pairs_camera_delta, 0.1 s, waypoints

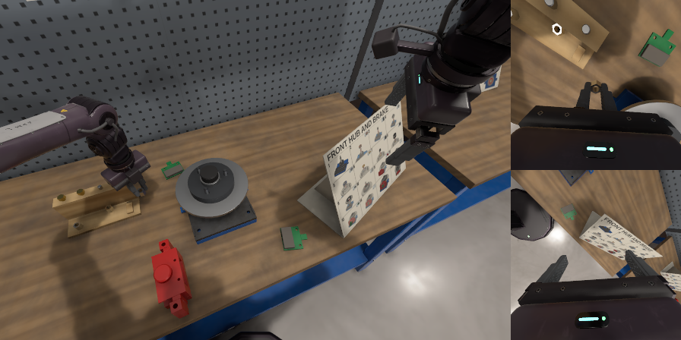R 234 -71 403, 0 38 92, 19 -91 38, 110. L -357 60 738, 0 63 77, 60 -62 50, 18. Base. Head 0 50. Camera 720, 0 -63 -77

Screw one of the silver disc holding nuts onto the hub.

R: position x=-1 y=+0 z=+0 rotation rx=-0.1 ry=-0.7 rz=-0.3 | L: position x=+29 y=-16 z=-4 rotation rx=-0.1 ry=-15.5 rz=-18.9 grip=-18 | base forward=+0 left=+0 turn_left=+0.0 | head pan=+0.6 tilt=+0.0
